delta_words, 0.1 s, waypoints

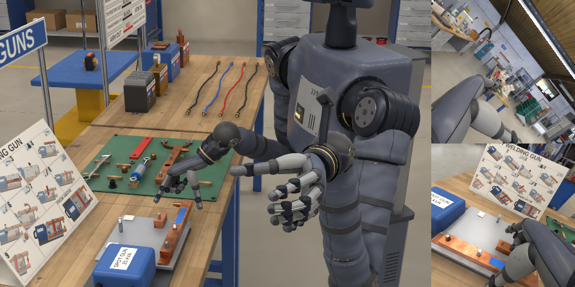R -105 766 1329, -13 95 -30, -98 -9 15, 72, tips 15 -12 123, 15 105 124, 6 44 76, -10 40 70, -22 38 62. L 53 371 690, -92 -4 -40, -40 11 91, 96, tips 15 12 123, 21 -106 124, 4 -106 125, -13 -107 122, -28 -104 102. Base. Camera 872, 0 41 91, 100 1 0

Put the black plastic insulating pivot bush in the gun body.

R left 16 away 18 tipnear 1 cw 6 close 22t500517501i500483501m500500499r500500496l500501498 B500500501
